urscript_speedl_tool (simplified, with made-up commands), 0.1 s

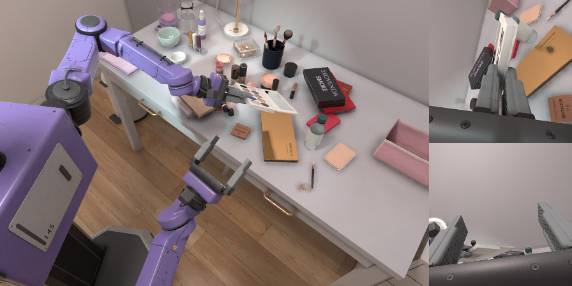R 36 565 392, 60 -49 64, 72 0 -69, 94. L 93 654 664, 93 37 6, -31 86 -40, 11. Camera 882, 0 80 59, 100 0 0

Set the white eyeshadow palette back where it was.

right: speedl(in_tool([0.000, 0.000, 0.000, 0.00, 0.00, 0.00]), a=5)
right: rq_move(0)
left: speedl(in_tool([-0.129, 0.094, 0.067, 0.19, -0.51, 0.34]), a=5)
left: rq_move(239)
